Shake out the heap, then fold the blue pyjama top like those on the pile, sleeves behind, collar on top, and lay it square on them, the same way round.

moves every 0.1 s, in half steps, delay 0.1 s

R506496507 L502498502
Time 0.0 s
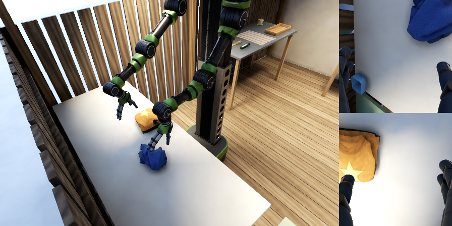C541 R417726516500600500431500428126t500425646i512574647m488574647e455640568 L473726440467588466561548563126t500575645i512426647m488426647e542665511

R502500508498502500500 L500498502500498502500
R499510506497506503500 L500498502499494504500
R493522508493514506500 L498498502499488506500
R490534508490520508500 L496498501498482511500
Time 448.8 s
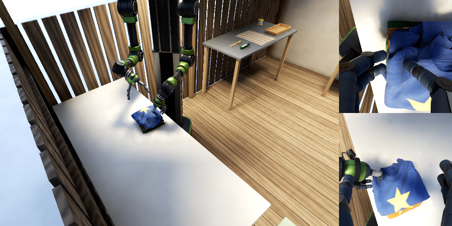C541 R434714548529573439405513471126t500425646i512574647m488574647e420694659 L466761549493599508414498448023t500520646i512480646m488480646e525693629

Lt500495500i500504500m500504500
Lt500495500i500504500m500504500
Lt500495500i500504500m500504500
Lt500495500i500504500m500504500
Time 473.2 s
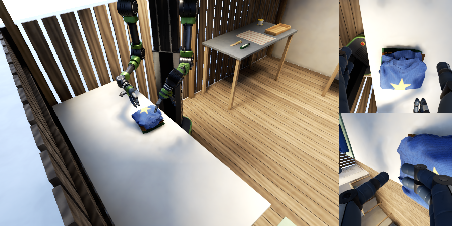C541 R429735546545567441459574554019t500482646i512517647m488517647e424693669 L480722520490599501416492446126t500575645i512426647m488426646e521690609

hold
hold
R499494504t500492500i500508500m500508500
R500488508t500483500i500517500m500517500
R501478512t500476500i500524500m500524500
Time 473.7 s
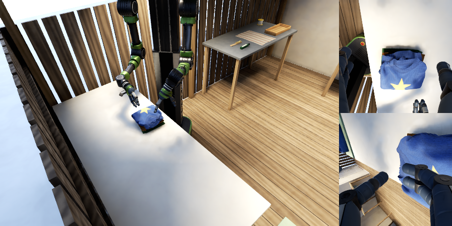C541 R429735547545567441459574554022t500480646i512519647m488519647e424693669 L480722520490599501416492446126t500575645i512426647m488426646e521690609

R501472516t500474500i500527500m500527500
R502464518t500473500i500528500m500528500
R503460522t500473500i500524500m500524500
R505458523t500475499i500521500m500521500
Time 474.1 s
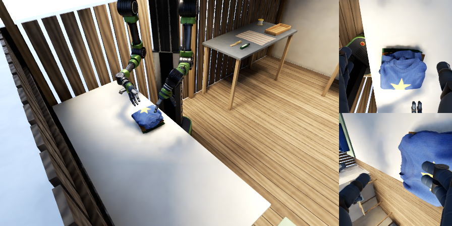C541 R429731549545567441459574554081t500450646i512548647m488548648e425692672 L480722520490599501416492446126t500575645i512426647m488426646e521690609

R505458525t500483499
R505460525i500511499m500511499
R504460528
R504462528
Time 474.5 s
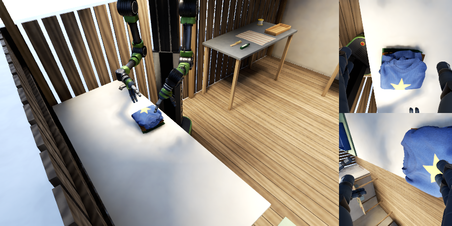C541 R429724553544567441459574554126t500425645i512571647m488572647e426692676 L480722520490599501416492446126t500575645i512426647m488426646e521690609

R506460529
R506462529i500501500
R506462529
R507462531
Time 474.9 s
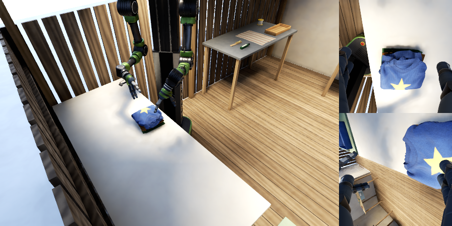C541 R430718557544567441459574554126t500425645i512574646m488574647e428691680 L480722520490599501416492446126t500575645i512426647m488426646e521690609

R507462531
R507464533
R507466533
R507468533
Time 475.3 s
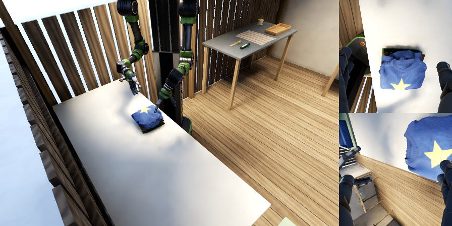C541 R431713561544567441459574554126t500425645i512574646m488574647e430689684 L480722520490599501416492446126t500575645i512426647m488426646e521690609

R507470531
R505474525
R504480520
R503488514
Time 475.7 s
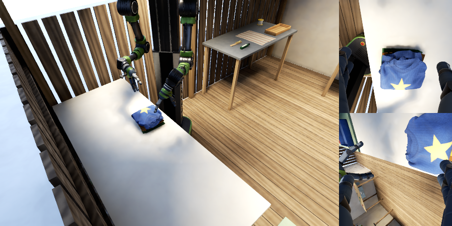C541 R432708566545567441459574554126t500425645i512574646m488574647e432688688 L480722520490599501416492446126t500575645i512426647m488426646e521690609

hold
hold
hold
hold
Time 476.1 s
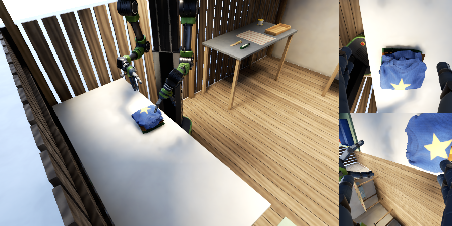C541 R432708567545567441459574554126t500425645i512574646m488574647e433687689 L480722520490599501416492446126t500575645i512426647m488426646e521690609

hold
hold
hold
hold
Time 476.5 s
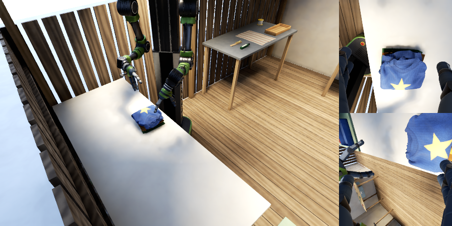C541 R432707567545567441459574554126t500425645i512574646m488574647e433687689 L480722520490599501416492446126t500575645i512426647m488426646e521690609

hold
hold
hold
hold
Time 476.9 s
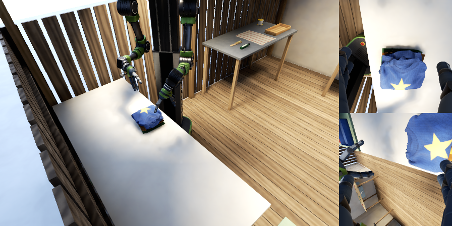C541 R432708567545567441459574554126t500425645i512574646m488574647e433687689 L480722520490599501416492446126t500575645i512426647m488426646e521690609

done
